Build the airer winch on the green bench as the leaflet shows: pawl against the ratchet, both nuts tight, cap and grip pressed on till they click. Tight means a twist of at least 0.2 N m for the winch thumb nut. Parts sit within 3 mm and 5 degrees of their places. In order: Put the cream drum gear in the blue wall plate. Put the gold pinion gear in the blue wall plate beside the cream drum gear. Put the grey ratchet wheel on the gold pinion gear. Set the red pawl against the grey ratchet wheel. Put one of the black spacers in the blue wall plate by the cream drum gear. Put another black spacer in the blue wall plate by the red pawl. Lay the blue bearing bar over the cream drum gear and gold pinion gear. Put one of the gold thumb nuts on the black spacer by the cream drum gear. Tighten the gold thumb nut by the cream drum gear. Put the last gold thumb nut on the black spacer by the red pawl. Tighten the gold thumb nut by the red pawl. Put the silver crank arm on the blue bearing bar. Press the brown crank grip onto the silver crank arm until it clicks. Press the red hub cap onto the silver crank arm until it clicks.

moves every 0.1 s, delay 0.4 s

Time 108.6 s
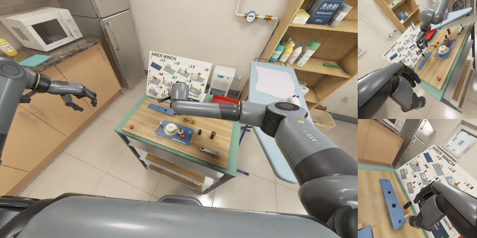C553 R489626384499599510476490597033t517521623i526571625m506571625r487540566e572570306 L396595343499600500424500435035t517478623i526426625m506427624r487460566e379583248

hold
hold
hold
R499505499
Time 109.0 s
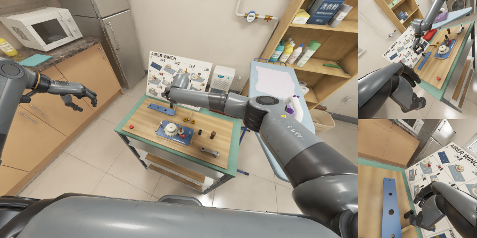C553 R486633393499600501459499591030t517523623i526570625m506570624r487540567e560568308 L396595343499600500424500435037t517480623i526426625m506426624r487460567e379583248

R499509499
R500512499499500501500
R500512500
R500511500
